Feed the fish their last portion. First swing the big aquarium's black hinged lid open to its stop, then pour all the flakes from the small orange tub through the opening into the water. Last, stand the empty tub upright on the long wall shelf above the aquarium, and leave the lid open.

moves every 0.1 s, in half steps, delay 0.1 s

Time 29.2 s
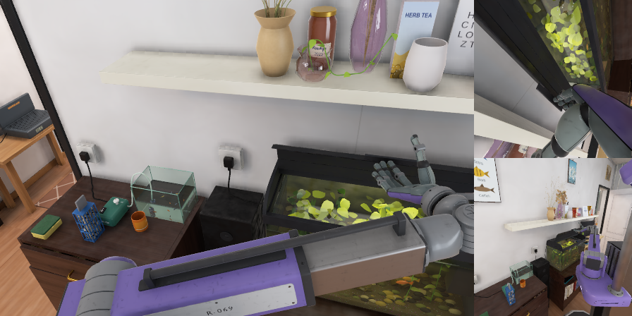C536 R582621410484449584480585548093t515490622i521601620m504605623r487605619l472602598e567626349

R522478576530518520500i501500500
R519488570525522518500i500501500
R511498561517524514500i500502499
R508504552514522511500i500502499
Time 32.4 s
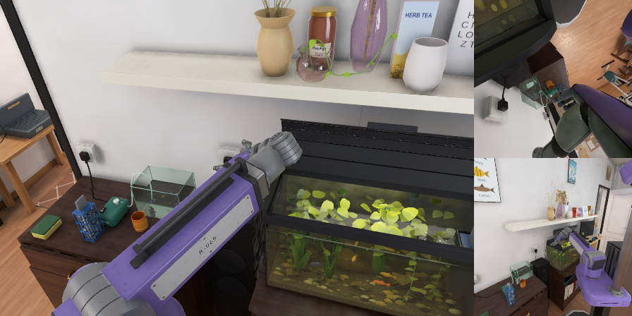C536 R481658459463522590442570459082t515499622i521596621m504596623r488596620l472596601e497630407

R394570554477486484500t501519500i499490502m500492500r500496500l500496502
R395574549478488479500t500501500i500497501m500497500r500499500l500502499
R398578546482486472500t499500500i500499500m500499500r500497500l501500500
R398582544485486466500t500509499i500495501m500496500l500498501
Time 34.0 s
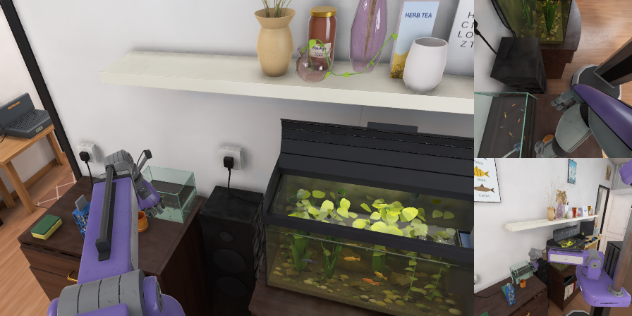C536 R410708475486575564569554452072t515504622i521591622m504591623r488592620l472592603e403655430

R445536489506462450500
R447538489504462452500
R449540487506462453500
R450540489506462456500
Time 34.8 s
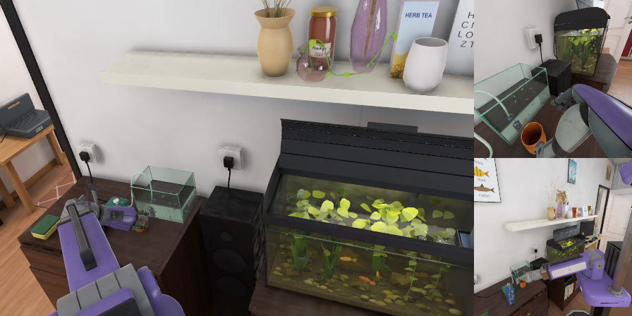C536 R392722472499575566600506495072t515504622i521591622m504591623r488592620l472592603e379677418

R493506499
R499502499500496497500
hold
R501500499
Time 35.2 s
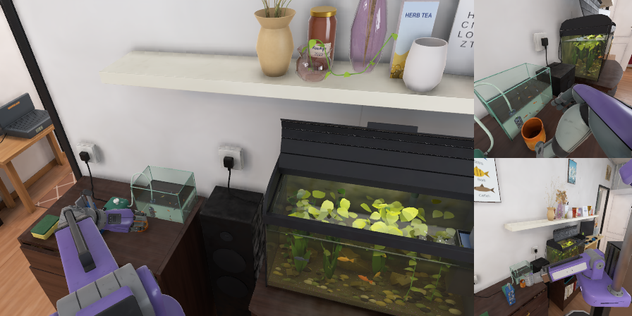C536 R390723471500575567600500500072t515504622i521591622m504591623r488592620l472592603e376680415

hold
hold
hold
hold
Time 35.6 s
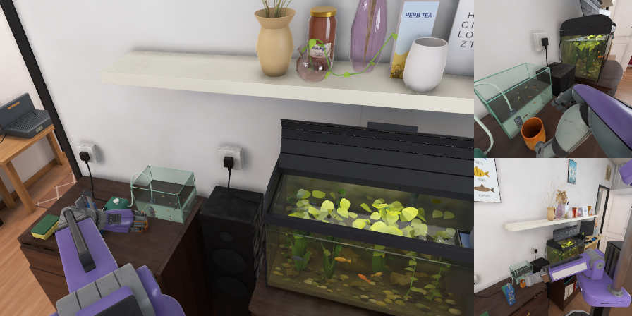C536 R390723471500575567600500500072t515504622i521591622m504591623r488592620l472592603e376680415

R503498500
R504498498
R504500498
hold
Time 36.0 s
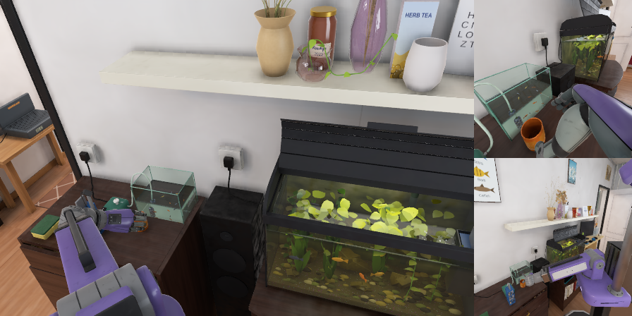C536 R391723471500575567600500500072t515504622i521591622m504591623r488592620l472592603e377680415

hold
hold
R500512514
R499528530
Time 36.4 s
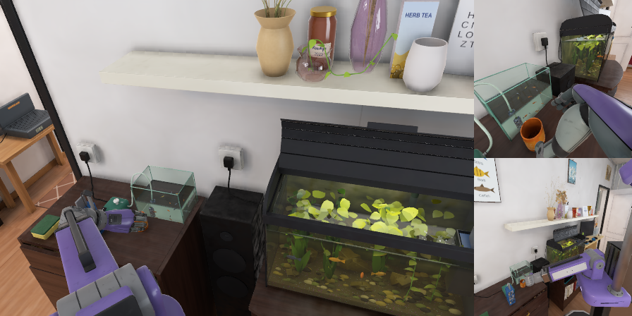C536 R391724472500575567600500500072t515504622i521591622m504591623r488592620l472592603e377681416

R500542541
R500546541501498501500t500501500i500499500m500499500r500499500l500499500
R501544537
R504540531500500500500
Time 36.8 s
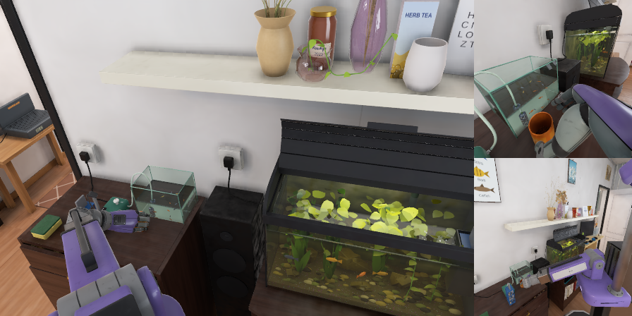C536 R390732479499574567600500501071t515504622i521590623m504591623r488591620l472591604e376687422

R503532525
R502526521
R502514513
hold
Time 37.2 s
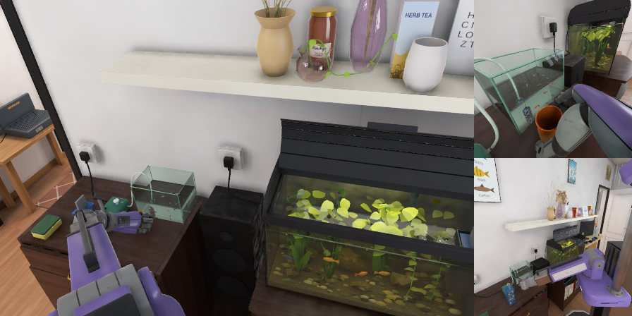C536 R390739485500574567600500500070t515505622i521590622m504590623r488591620l472591603e375694429

hold
R501498499
Rt500501500i500495501m500498500r500499500l500505498
Rt500505500i500491501m500495500r500495500l500502499
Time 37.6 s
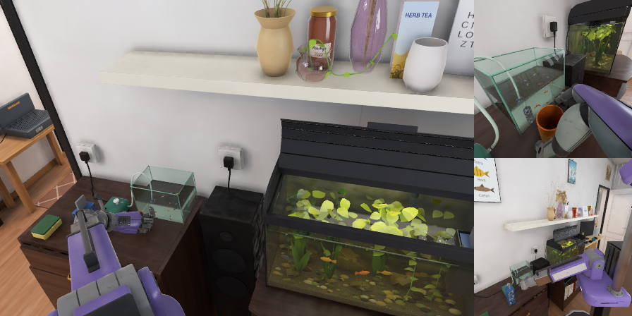C536 R391739485500574567600500500070t515505622i521589623m504590623r488591620l472592603e375694429

Rt500508500i500489500m500492500r500492500l500498501
Rt500510500i500491500m500490500r500490500l500497502
Rt500509500i500493500m500489500r500489500l500497501
Ri500497500m500495500r500494500l500496502
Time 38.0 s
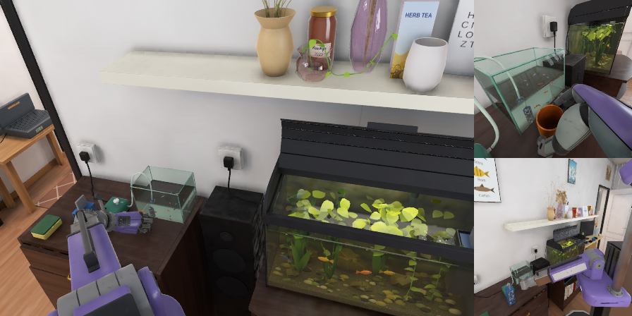C536 R391739485500574567600500500049t515514623i521577623m504579623r488580620l472590604e375694429

Rt500493500i500499500m500495500r500495500l500493502
Rt500498499i500494499m500499499r500494500l500491503
Rt500504498i500493499r500493500l501490502
Rt500510498i500492499m500497499r500499500l501492502
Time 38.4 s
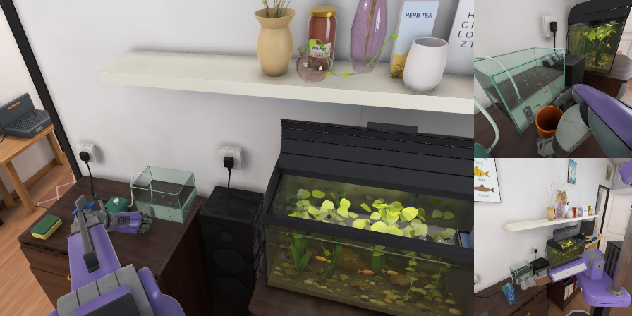C536 R391739485500574567600500500049t515511622i521574623m504576623r488573620l472582606e375694429

R501496499t500509499m500497500r500496500l500490501
R501480499t500506499i500492499l500492501
R501460499
R507444496t500506499
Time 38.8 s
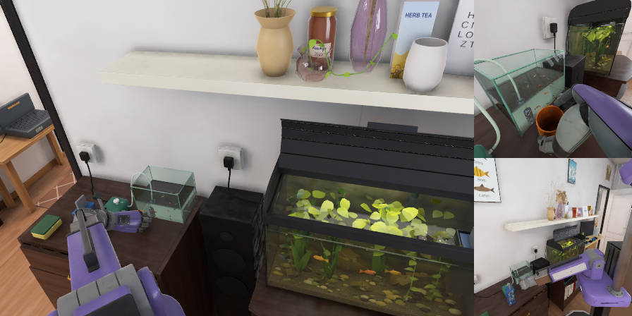C536 R390735484500574567600500500046t516513622i521573623m504575623r488570620l472570608e375691428

R513438493t500507499
R521436487
R525442482
R525456482
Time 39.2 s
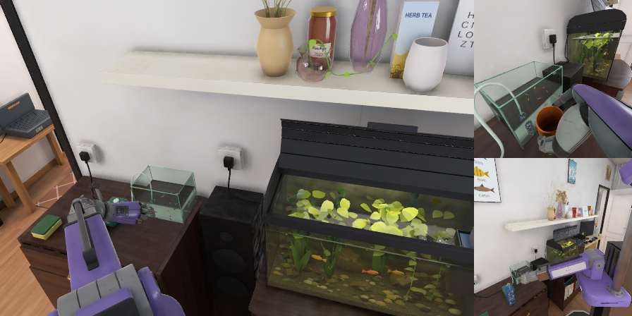C536 R393724483500575567600500500046t516513623i521572623m504575623r488570620l473570608e378683426

R519470485
R512484490
hold
hold
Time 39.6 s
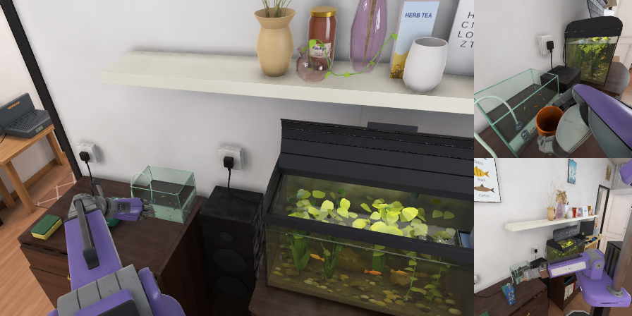C536 R397719480500574567600500501046t516513623i521572623m504575623r488570620l473570608e381677423

hold
R505476486500508500500
R512448473500516500500
R523416464501524501500
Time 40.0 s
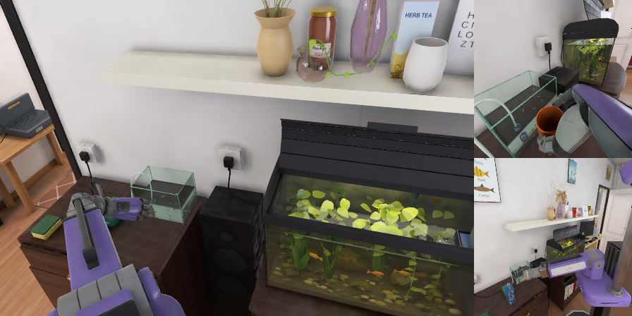C536 R397716478502574567600500497046t515513623i521572623m504575623r488570620l473570608e381676422

R534396464500528500500
R544380468500532500500
R552380475501530499500
R559378482501528499500
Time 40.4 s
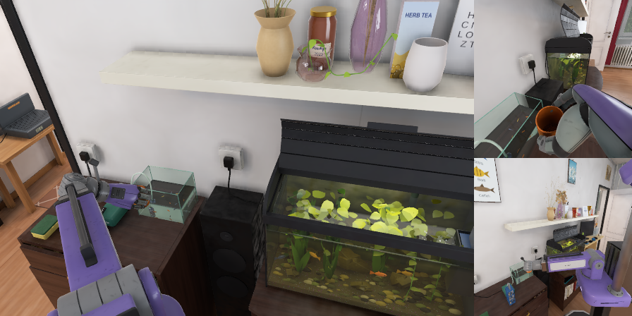C536 R406692471516574565597501475046t515513623i521572623m504575623r488570620l473570608e383655421

R566380486501526499500
R572384488501524499500
R579384490501524499500
R583390488501522499500
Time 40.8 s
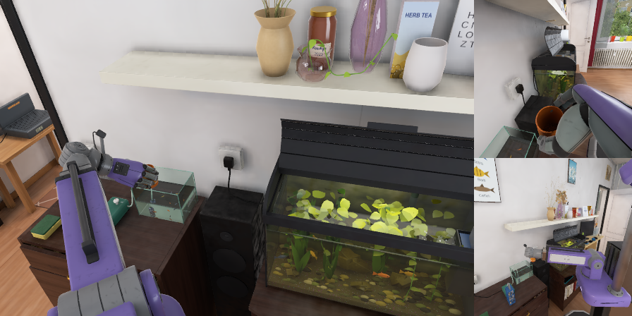C536 R418671468526574562592501461046t516513623i521572623m504575623r488570620l473570608e389641423

R586392485501520499500
R591398482501518499500
R597400479501518499500
R601406475500518497500
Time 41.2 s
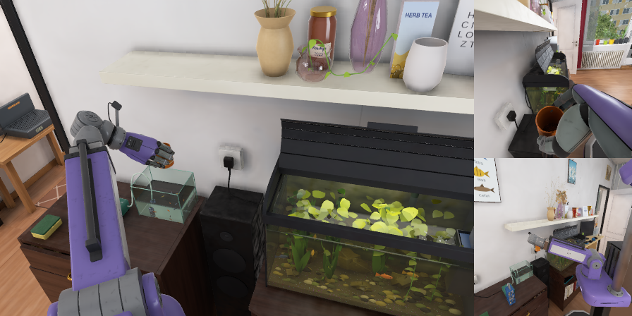C536 R439647464534575557585501448046t516513623i521572623m504575623r488570620l473570608e404619425

R603412471500516497500
R607418466501516499500
R612422460501516499500
R614432459500516497500
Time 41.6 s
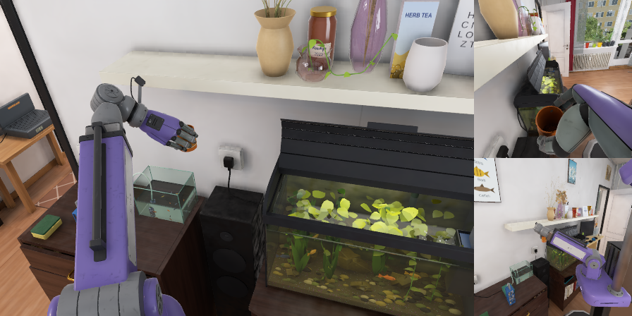C536 R457632458539575554580501440046t515513623i521572623m504575623r488570620l473570608e415609424

R615438455500516497500
R620446452500516497500
R622454450500516497500
R623462449500516497500
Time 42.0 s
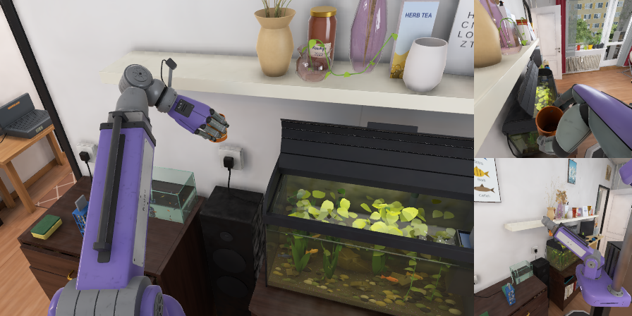C536 R484619448545575549573501431046t516513623i521572623m504575623r488570620l473570608e438597419

R625470447500514497500
R627482447500512497500
R629494449
R630510453503504500500
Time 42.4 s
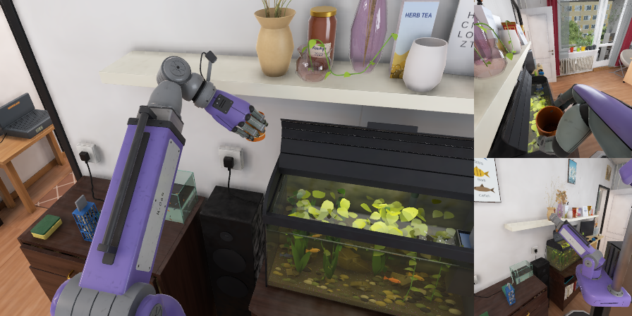C536 R509616438549575545567501426046t516513623i521572623m504575623r488570620l473570608e457594414

R631528458504502504500
R622550467509498511500
R613570477513494518500
R597590490522494526500
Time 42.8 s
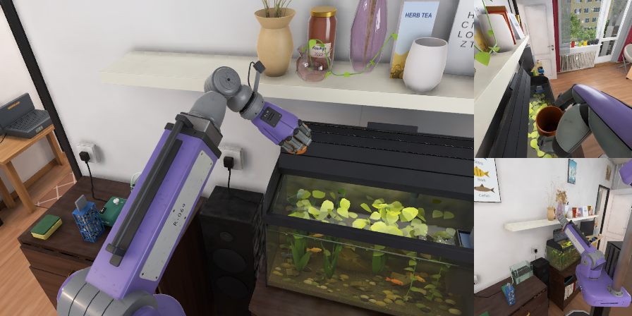C536 R531623432543576549568508427046t515513623i521572623m504575623r488570620l473570608e474597408

R581600499526494533500
R560594504526496536500
R543578505525498535500
R524554504519498526500
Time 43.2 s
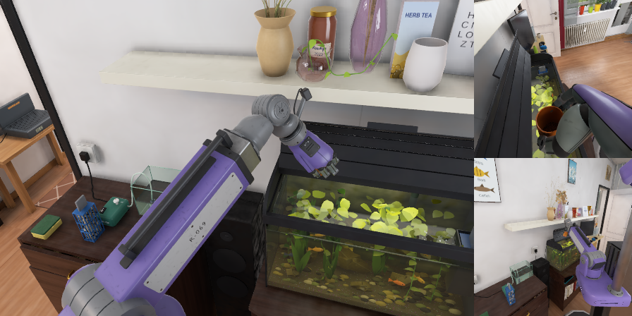C536 R546643432524574563565536433046t515513623i521572623m504575623r488570620l473570608e495607402

R514534502512500520500
R507516501506500511500
hold
hold
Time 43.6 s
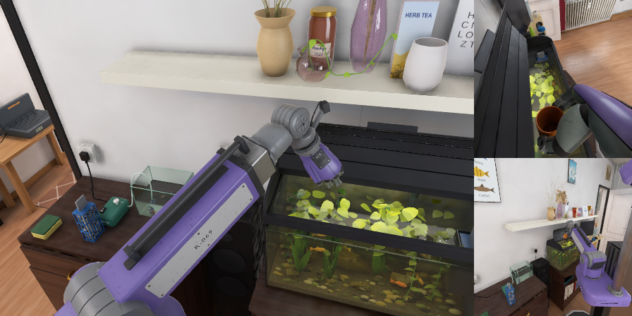C536 R548649433515571569560549437046t515513623i521572623m504575623r488570620l473570608e504611399

hold
hold
hold
R496500502
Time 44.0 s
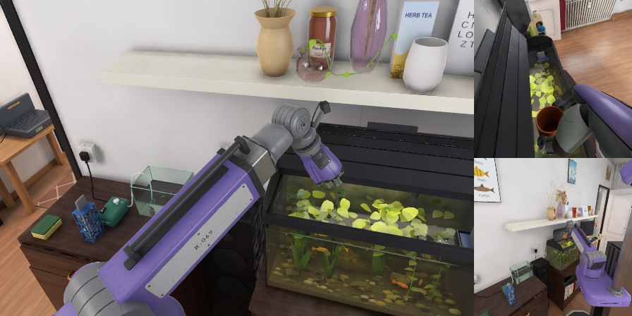C536 R548649433515571569560549437046t515513623i521572623m504575623r488570620l473570608e504611399

hold
hold
R497500500
hold
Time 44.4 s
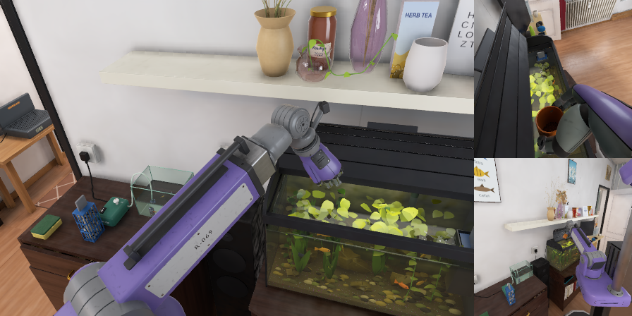C536 R548649433515571569560549437046t515513623i521572623m504575623r488570620l473570608e503611399

R500502500501500501500
R506512500504500510500
R513526498510500521500
R523536497517502538500
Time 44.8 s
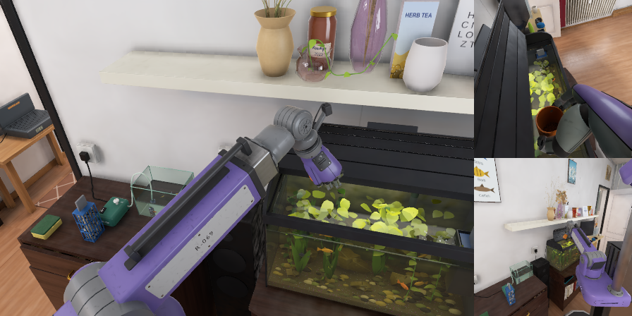C536 R549651433512570571558553438046t515513623i521572623m504575623r488570620l473570608e505612399

R527538495521502550500
R525532491521504559500
R521524490521504565500
R517516488521504565500
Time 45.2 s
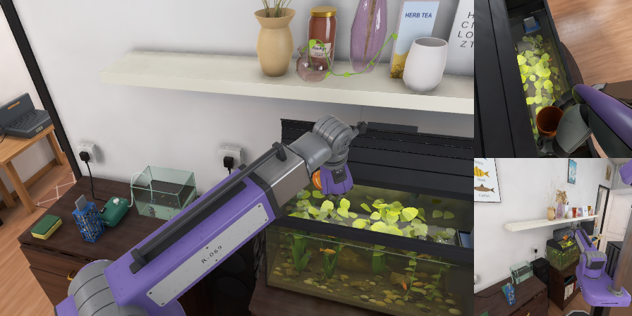C536 R553659432487557581527581448046t515513623i521572623m504575623r488570620l473570608e528615393

R514510491521504565500
R511510491524508564500
R508512494524508562500
R507514493527510556500
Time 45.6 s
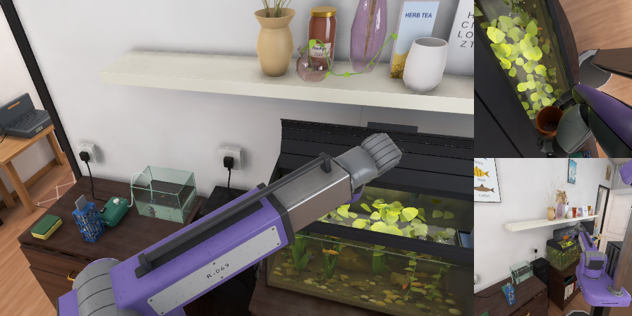C536 R555660431471533590486592462046t516513623i521572623m504575623r488570620l473570608e547623386

R507514493528510552500
R504514493528512546500m500497499
R503512494526510539500
R503506494525510532500
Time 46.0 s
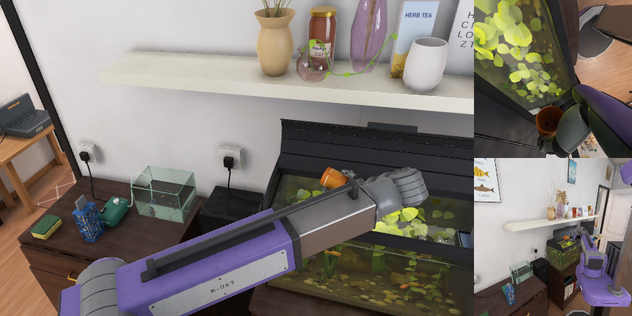C536 R557662430472508596457588480046t516513623i521572623m504575623r488570620l473570608e555633380

R503502494523510531500
R501498496525508529500
R501496496526508528500
R501488496528508529500t500510498i499492500m500496500r500497499l500499500
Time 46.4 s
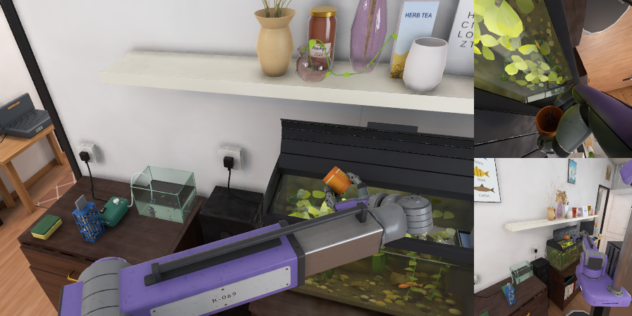C536 R558662429478486597438578498045t516513623i521572623m504574622r488570620l473570608e559644374

R501482496526506528500l500497500
R501476496526504525500
R504472496525504523500t500512498i500489499m500495499l500497500
R501474496520504519500
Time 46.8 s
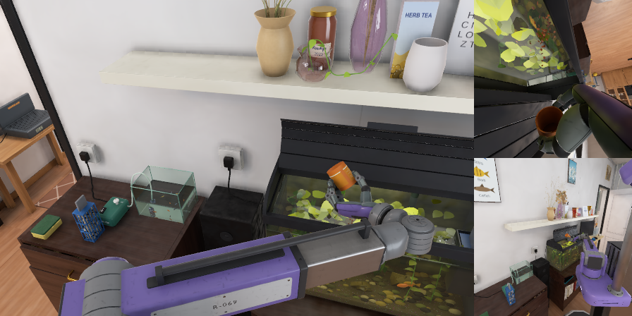C536 R559656428489463592423562516046t516513623i521573624m504574623r487569619l473567608e560654370

R499480499513502512500
R497486500507500507500t500511498i500491498r500499500
R499492501506500503500t500509499i499492499
Rt500508499i499493499m500497500
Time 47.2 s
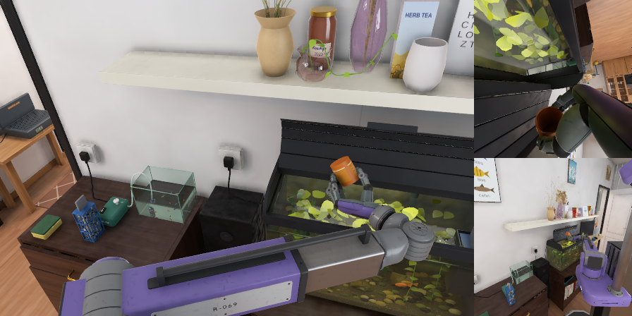C536 R560653428492456589419556520045t516512623i521572623m504573623r487569620l473566608e559656369

Rt500510498i499493499
Ri500492499m500496499
hold
Rt500509498i500493499
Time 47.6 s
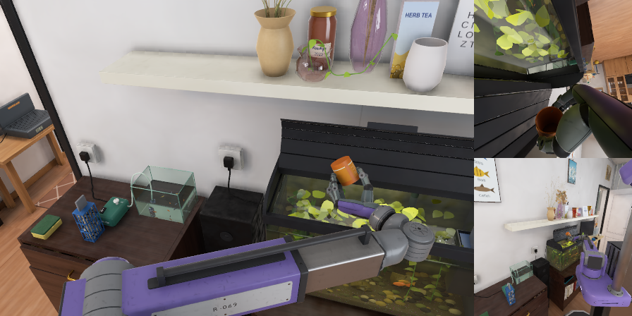C536 R560653428492455589419555521045t516512623i521572623m504573623r487569620l473566608e559656369

hold
hold
Rt500510498i500492499r500498500
Rt500512498i500491499
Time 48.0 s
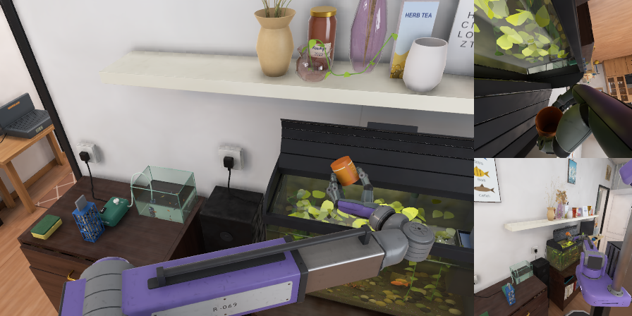C536 R560653428492455589419555521045t516512623i521572623m504573623r487569620l473566608e559656369

hold
Ri499491499r500497499
Rt500511498
Ri499492499
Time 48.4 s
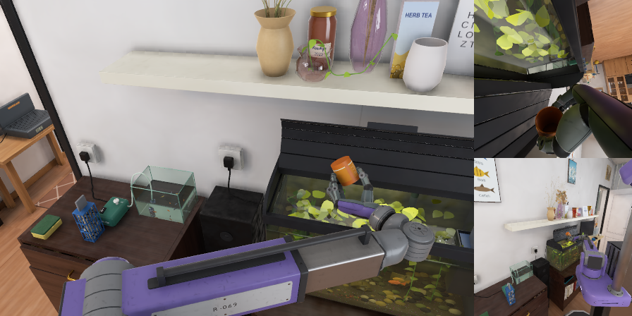C536 R560653428492455589419555521045t516512623i521572624m504573623r487568620l473566608e559656369

Rt500510498r501499500
Rt500509498
Ri500493499
Rt499508498m500497499
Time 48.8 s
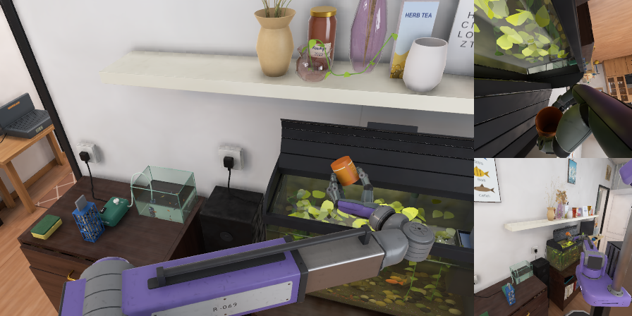C536 R560653428492455589419555521045t516512623i521572624m504573623r488568620l473566608e559656369

hold
Rt499509498
Rt499511498i500492499m501496499r500498499
Rt500512498i500491499
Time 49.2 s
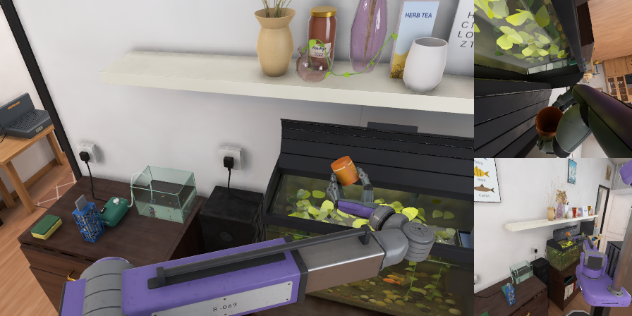C536 R560653428492455589419555521045t516512623i521572623m504573623r488568620l473566608e559656369

hold
Ri499491499r500499500
hold
Rt500511498i499492499
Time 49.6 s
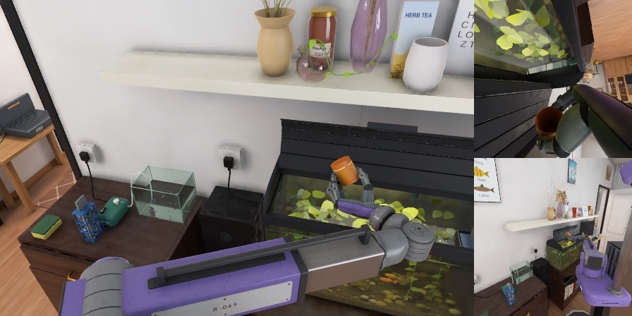C536 R560653428492455589419555521045t516512623i522572624m504573623r488568619l473566608e559656369

Rt500510498
hold
hold
Rt500509499
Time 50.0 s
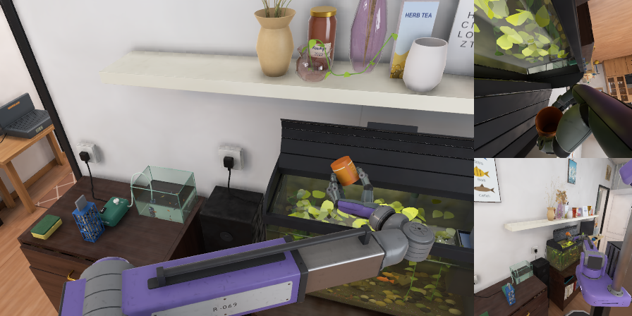C536 R560653428492455589419555521045t516512623i521572624m504573623r487568620l473566608e559656369

hold
Rt500509498i500493499
Rm500497500
hold
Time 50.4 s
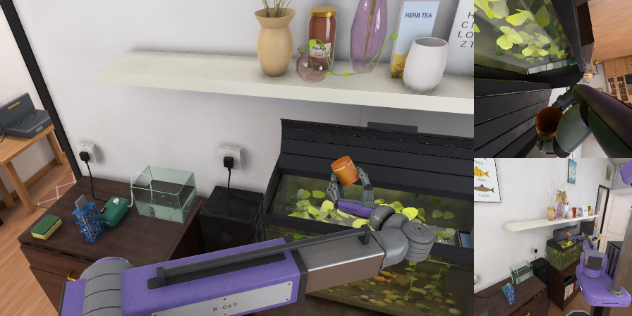C536 R560653428492455589419555521046t516512623i521571624m504573623r488568620l473566608e559656369

Rt500510498
Ri499492499m500496499
Rt500509498
hold
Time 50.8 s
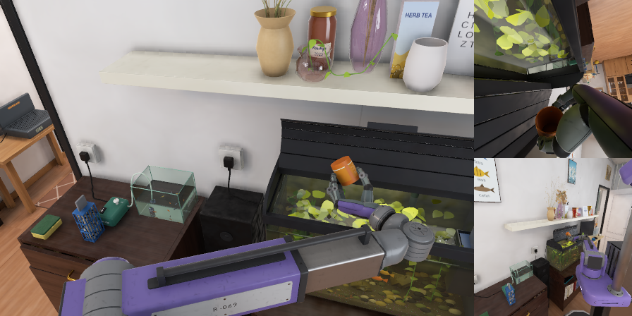C536 R560653428492455589419555521045t516512623i521572623m504573623r487568620l473566608e559656369

Ri500493499
hold
hold
hold
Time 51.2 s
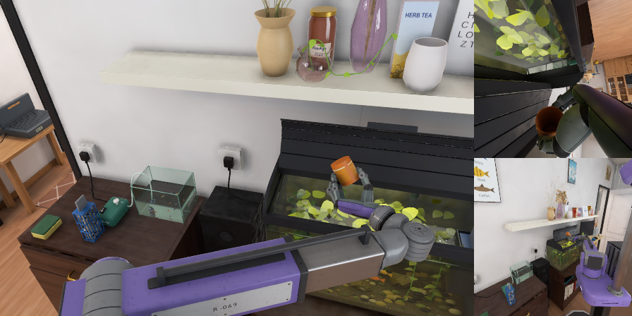C536 R560653428492455589419555521045t516512623i522572623m504573623r487568620l473566608e559656369

Rt500510498i499492499r500498499
R493494502500500497500t500511498
R476478505501498487500m500495499
R452458510502496474500r501500500
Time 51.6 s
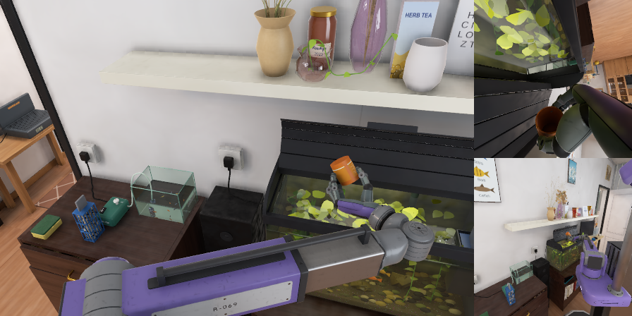C536 R559653428492455589420557521045t516512623i521572623m504573623r487568619l473566608e559656369

R425436515503492462500
R409420518506490450500t500510498
R400412521508486445500
R396410522507484443500m500496499r499500500
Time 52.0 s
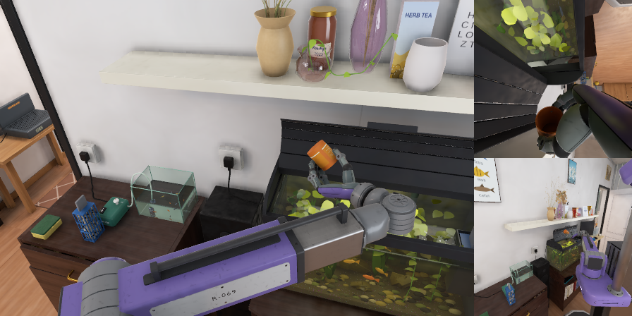C536 R543639431474458587439577519045t516512623i521572623m504573623r488568619l473566608e549642372

R396410522507484443500
R397410524510482443500
R396408525510480443500
R397410527510480443500
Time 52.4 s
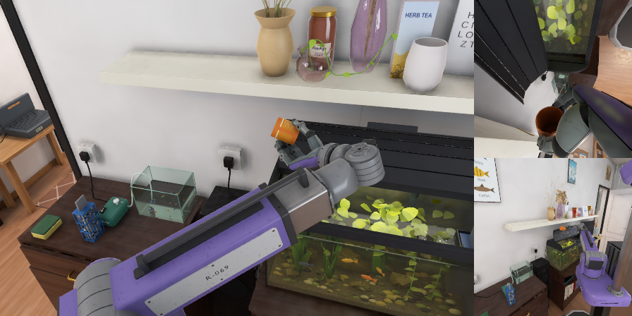C536 R518619436445472579477596518045t516512623i521572623m504573623r487569619l473566608e527614379

R396410528510480443500
R393408531511480442500
R395410532511480442500
R395410535513480440500
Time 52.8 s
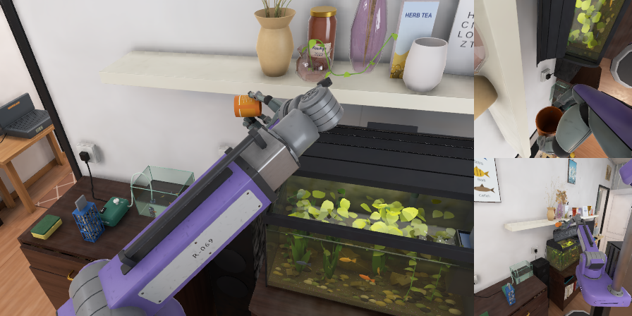C536 R497601441428494569515596524045t516512623i521572623m504573623r487569619l473566608e508592386

R402414539514480442500
R409416546514480442500
R421422554516480443500
R429428563516480443500
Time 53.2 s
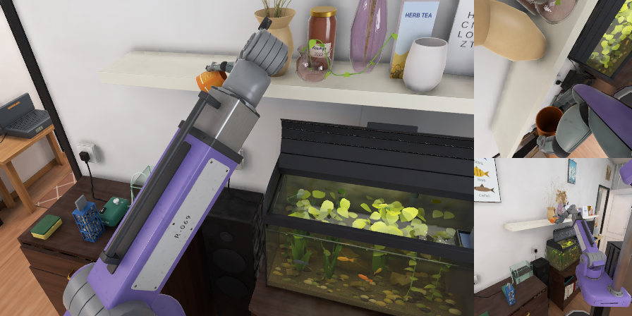C536 R478585450422520559548579537045t516512623i521572623m504573623r487569619l473566608e489572395

R440436572517482442500
R448446581517482442500
R458462587516482443500
R466478594516484443500
